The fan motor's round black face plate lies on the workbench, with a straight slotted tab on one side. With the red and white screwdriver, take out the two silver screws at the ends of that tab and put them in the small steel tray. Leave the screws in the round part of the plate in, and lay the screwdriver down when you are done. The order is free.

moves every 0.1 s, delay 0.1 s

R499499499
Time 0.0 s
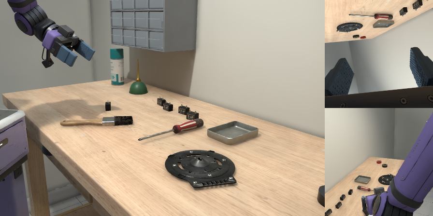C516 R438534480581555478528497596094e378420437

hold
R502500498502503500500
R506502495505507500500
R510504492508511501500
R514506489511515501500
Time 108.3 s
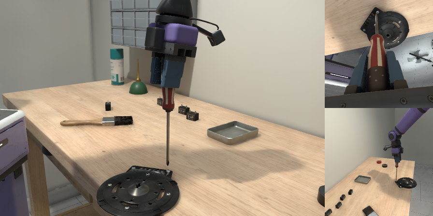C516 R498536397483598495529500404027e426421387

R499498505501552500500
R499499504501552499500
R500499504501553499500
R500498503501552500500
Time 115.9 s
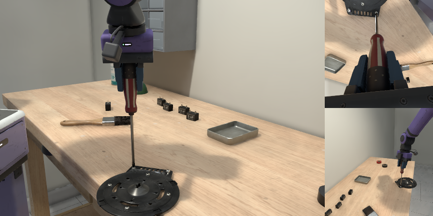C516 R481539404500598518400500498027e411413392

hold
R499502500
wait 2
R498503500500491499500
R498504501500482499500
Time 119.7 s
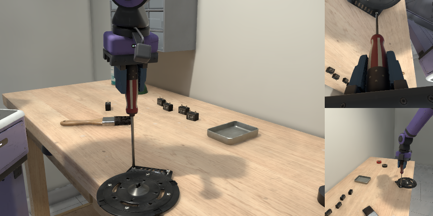C516 R480539404492598516412500453027e414414390

R496522501500473500500
R495522501500459500500
R495522500501459500500
R496522500501469501500
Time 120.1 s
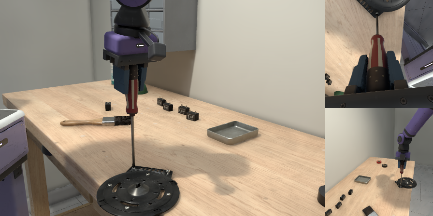C516 R479539404486599510441500419027e415415388

R497522501501483501500
R497522501
hold
hold
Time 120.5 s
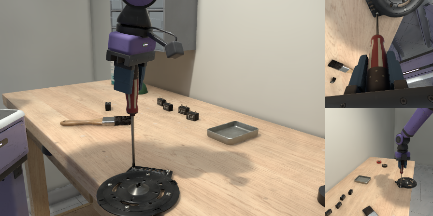C516 R479539403485598508453500412027e416415388

R497512500501485500500
R497503499501473500500
R498501499501480500500
R499501500501492500500
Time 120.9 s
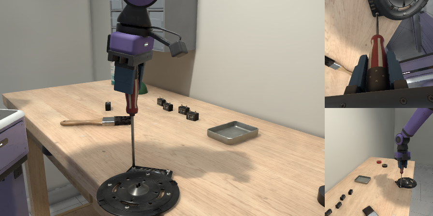C516 R479539403483599504475500403027e416415387

hold
hold
R498501501501492499500
R498501500501482499500
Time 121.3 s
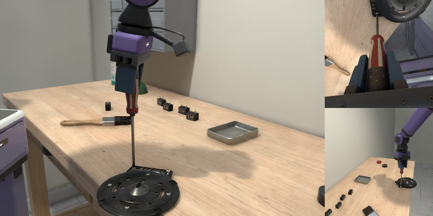C516 R479539403483598504479500402027e416415387

R498501499501467500500e502501500
R499501498501453500500
R499501498500447500500
R500501498501446500500
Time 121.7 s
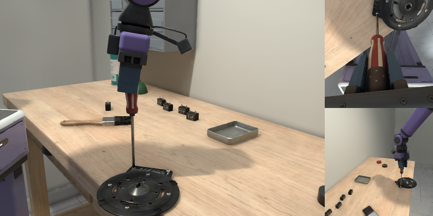C516 R479539401484598492541500409027e417415386

R501501499501446501500
R501501499501447501500
R501501500501446501500
R501501500501446501500
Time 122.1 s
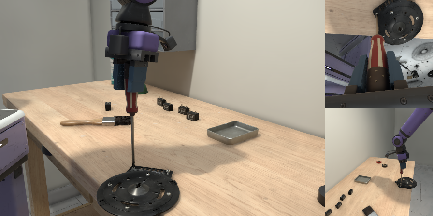C516 R480539400494598483594500466027e416414384

R502501501501446501500
R502501501501446501500
R501501502500445501500
R501501503500446501500
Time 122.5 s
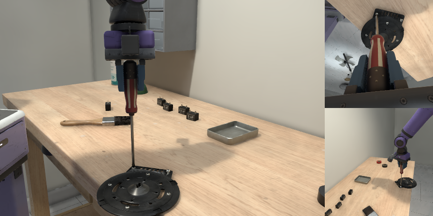C516 R482539401508598483590501544027e414413379

R501501503500447501500
R500501503501450501500
R499501502501468501500
R499501502501488501500
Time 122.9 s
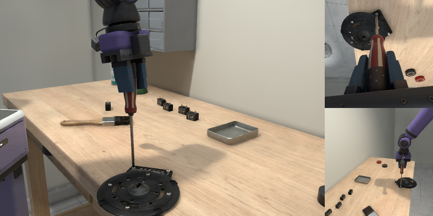C516 R483539401515598491546501589027e413413372

hold
R498501501
R498500500
R498496499
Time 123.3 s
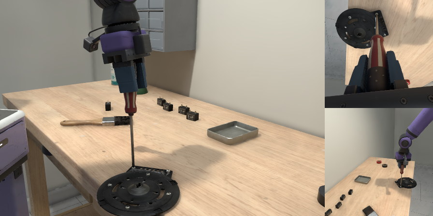C516 R483539401516598491542501591027e413413372

R499491498501502501500
R499491498501515500500
R498494498500529500500
R497497499500541500500
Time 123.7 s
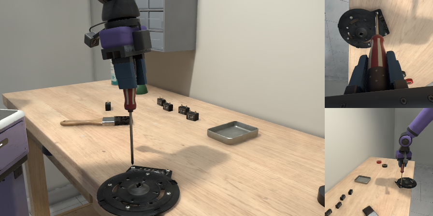C516 R482537400513599489561501579027e411412373

R497498499500548500500
R496499500500552500500
R495499500500552500500
R495499500501552500500
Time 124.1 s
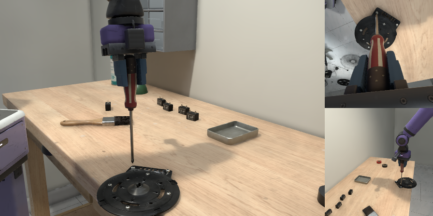C516 R481537400502599483599501516027e413412379

R496499501501551500500
R496499502501553500500
R496499502500552500500
R496499503500551500500
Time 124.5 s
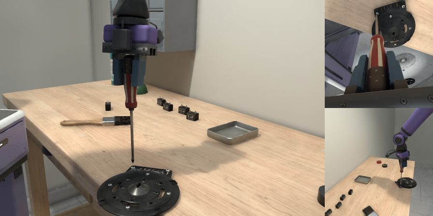C516 R480537401491599486586501450027e415414383

R496499504501552500500
R497499504501552500500
R498499504501551500500
R498499504501552500500
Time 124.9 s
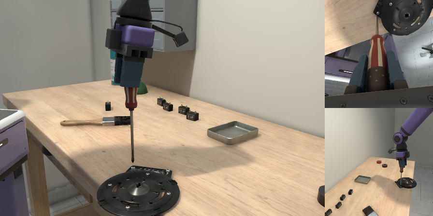C516 R479537403483599498517501401027e415414385

R499498503501552500500
R500498503501552500500
R500499503500551500500
R500499504500551499500
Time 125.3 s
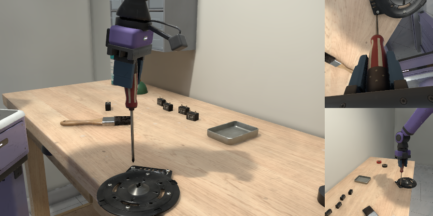C516 R479537404486598510442500418027e413413387

R501498503501552499500
R502498502501552500500
R502499502501553500500
R501499501501551500500
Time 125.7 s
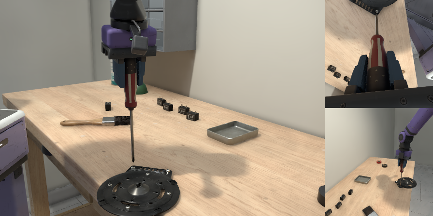C516 R480537405496599517403500475027e409412390

R502498500500551499500
R502498500500552500500
R501498500501549500500
R500499500501530499500
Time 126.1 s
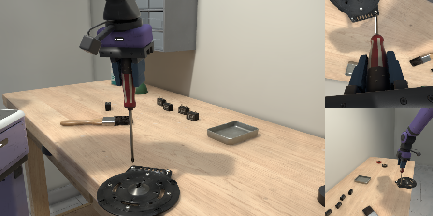C516 R481537405508599515413500549027e405411395

R499499500500511499500
hold
hold
R500500497
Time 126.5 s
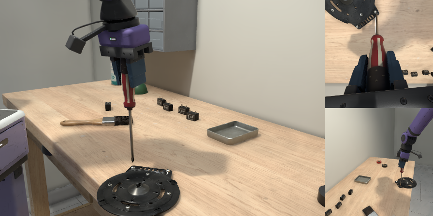C516 R481537405512598513423501564027e404411396

R500501495
R500502497
R499503499
R499503500
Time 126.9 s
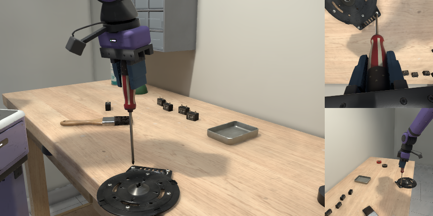C516 R482538404512598513423501564027e406411396

R499502500
R499502500
R499503500
hold
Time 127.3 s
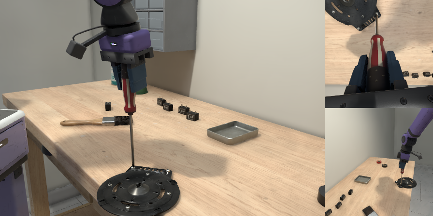C516 R482539404512598513423501564027e407412396

hold
R499501501499492500500
R499501501499482500500
R498501501500467500500
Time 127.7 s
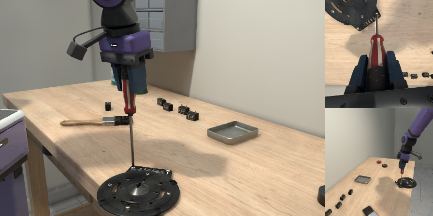C516 R482539404510599513418501557027e408412395

R496501501500454500500e509502488
R496501501499447499500
R496501500499445499500
R496501499500445499500
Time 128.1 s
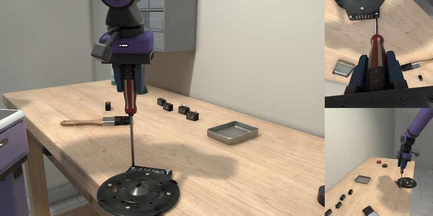C516 R481539404497599516401500484027e412413390

R496501499500445499500
R496501499500446499500
R497501498500446499500
R497501498500446499500
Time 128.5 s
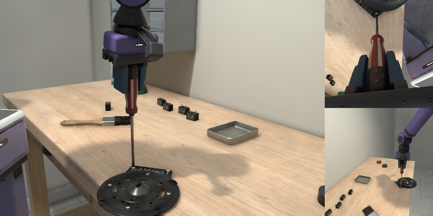C516 R479539403485599509443500418027e415414387

R498501498501446499500
R499501497501445500500
R499501497501445500500
R499501498501445499500
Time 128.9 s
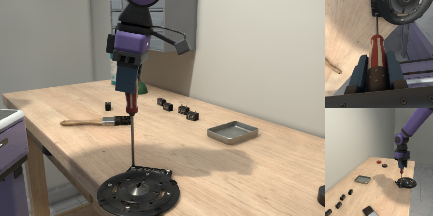C516 R479539402483598496521500402027e417415385

R500501498501446500500
R501501499501446500500
R501501499501446500500
R502501499501445500500
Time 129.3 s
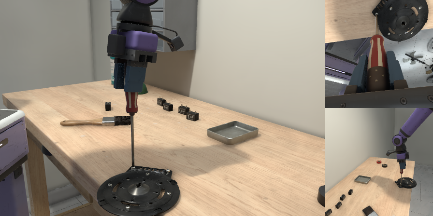C516 R480539401489598485579500438027e417415383

R502501500501445501500
R502501501501445501500
R501501501501445501500
R501501502501446501500
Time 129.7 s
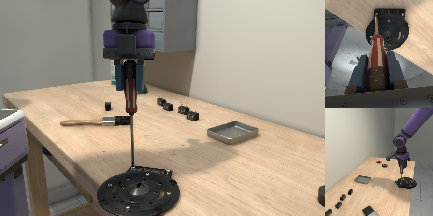C516 R482539400504598482597501524027e415414378

R501501502501446501500
R501501503500445501500
R500501503500449500500
R499501503501467500500
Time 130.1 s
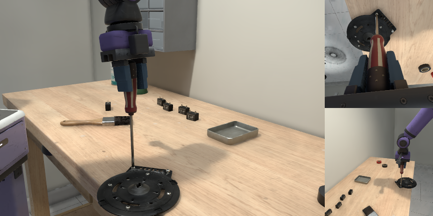C516 R483539401515598490551501586027e414413371

R499501501
hold
hold
R498496500
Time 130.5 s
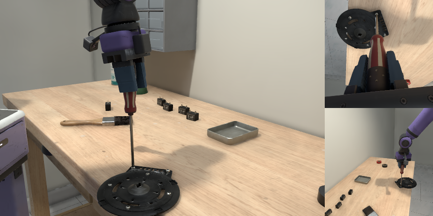C516 R483539401515598491543501590027e414413370

R498491498501502500500
R498491497501514500500
R498494498501528500500
R497497499500541501500
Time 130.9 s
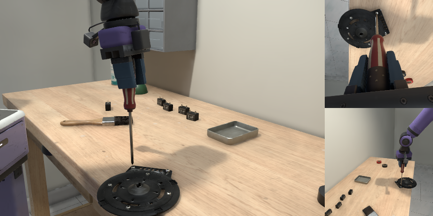C516 R482537401514599491555500583027e411412371

R497499499500548501500
R496499499500552500500
R495499500500552500500
R496499501500551500500
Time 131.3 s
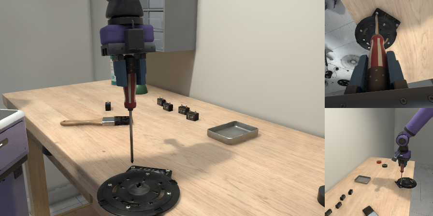C516 R481536400504599484597500525027e413413378

R496499501501552500500
R495499501501552500500
R496498502501552500500
R496499503500552500500
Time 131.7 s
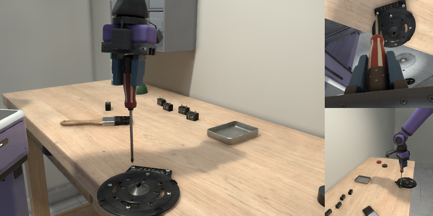C516 R480536401491599486586501450027e415413381

R497499503500551500500
R497499504501551500500
R497499504501552500500
R498499504501553500500
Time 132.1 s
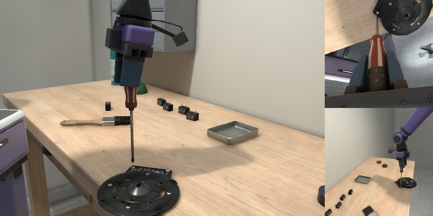C516 R478536402483599498516500401027e415414383

R499499504501552500500
R500498504501551500500
R500498503500552500500
R501499503500552499500
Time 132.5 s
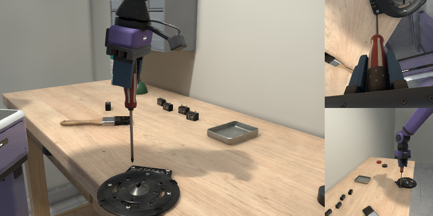C516 R479536404486598510441500419027e413413385

R501499503501551499500
R501498503501552500500
R502498502501552500500
R502499501500552500500
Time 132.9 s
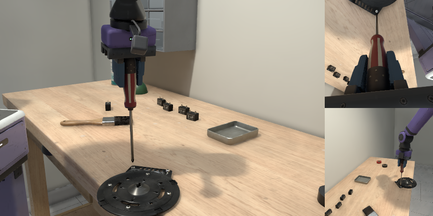C516 R480536405495599517403500474027e409412388

R502498500500551499500
R501498500501552499500
R501498499501549500500
R500499500500530500500
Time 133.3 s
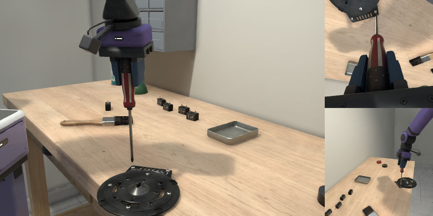C516 R481536405510599514417500556027e405411394

R499499500500511500500
hold
hold
R500500498
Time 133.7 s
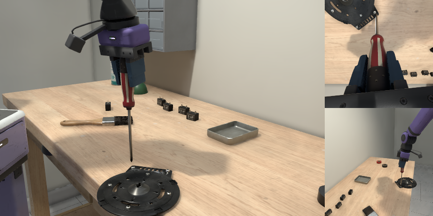C516 R481536405511599513423500564027e404410395

R501502496
R501503497
R499502499
R499502500
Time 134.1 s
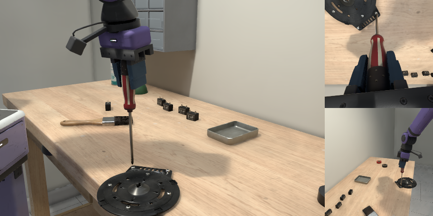C516 R482538404511599513423500564027e406411395

R499502500
R499503500
R499503500
hold
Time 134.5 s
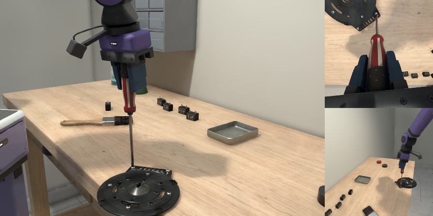C516 R482539404511599513423500564027e407412395

hold
R499501500500493500500
R498501501500483500500
R497501501499467500500
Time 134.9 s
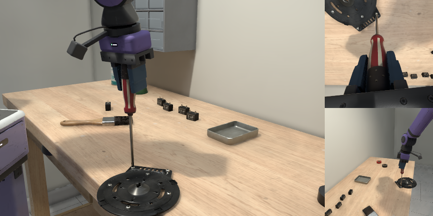C516 R482539404509599514416500554027e408412393

R496501501499453500500
R496501500500447500500
R496501500500445500500
R495501500499446499500
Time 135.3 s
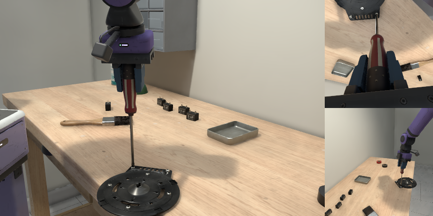C516 R481539404498598517400500494027e412413388

R495501500499445499500
R496501499500446499500
R497501498500446500500
R498501498500445500500
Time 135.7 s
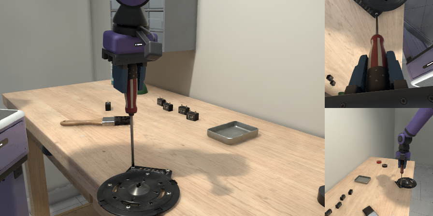C516 R479539404487599511435499424027e415414384

R498501497500445500500
R499501497501446500500
R499501497501446500500
R500501498501446500500
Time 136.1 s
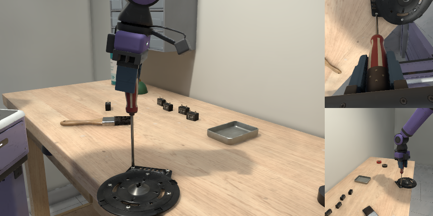C516 R479539402482598496520499402027e418415382

R500501498501445499500
R501501498501445500500
R501501499501445500500
R502501499501445500500
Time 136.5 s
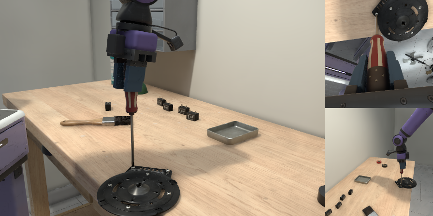C516 R480539401491598485585500447027e417415380

R502501500501446500500
R502501501501445500500
R502501502500445500500
R502501502500445500500
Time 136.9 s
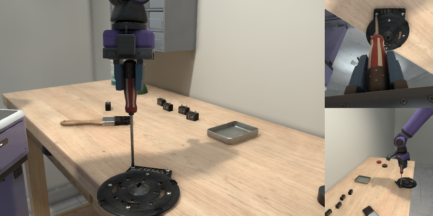C516 R481539400504598482597500524027e416414376

R502501502501445500500
R501501503501445501500
R501501504500449500500
R500501503500467500500
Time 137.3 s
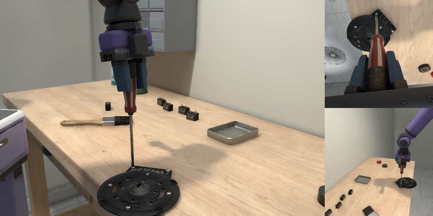C516 R483539401514598490552501586027e414413369

hold
hold
R498501501501499500500
hold
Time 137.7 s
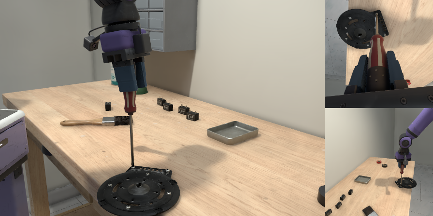C516 R483539402515598491542502591027e414413368

hold
R499496499
R498491497502503500500
R498491497501515500500
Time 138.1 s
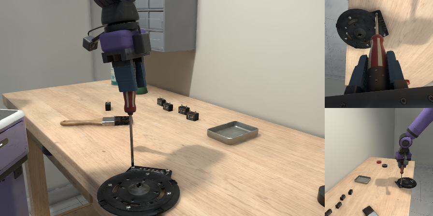C516 R483538401515599492542501591027e413413367

R498495498500529500500
R498497499500540500500
R496498499501548500500
R496498500501552500500
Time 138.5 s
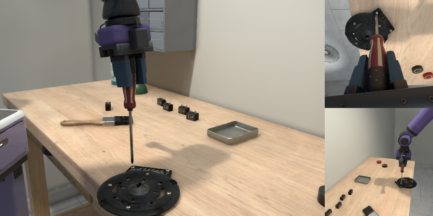C516 R482536400510599487579500561027e412412373

R495499500500553501500
R495499500500552501500
R496499501501552500500
R496499502501551500500
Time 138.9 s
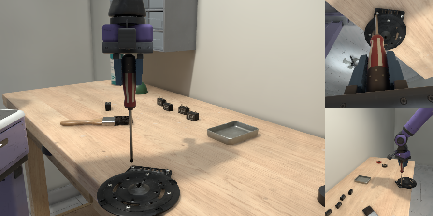C516 R480536400496599484597500477027e414413378

R496499502500552500500
R496499503500552500500
R496499504501551500500
R497499503501552500500
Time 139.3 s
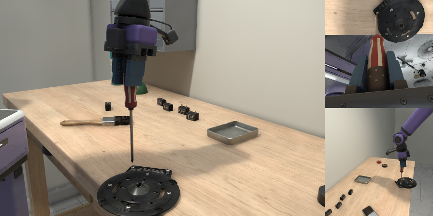C516 R479536401487599490561500421027e415414381

R498499503501552500500
R498499504501552500500
R499498504500552500500
R500498504500551500500
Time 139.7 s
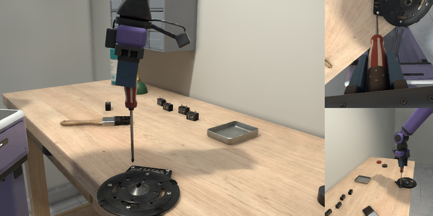C516 R478536403483599504477500403027e414413383

R500499504501551500500
R500499503501553499500
R501498502501552499500
R502498502501551500500
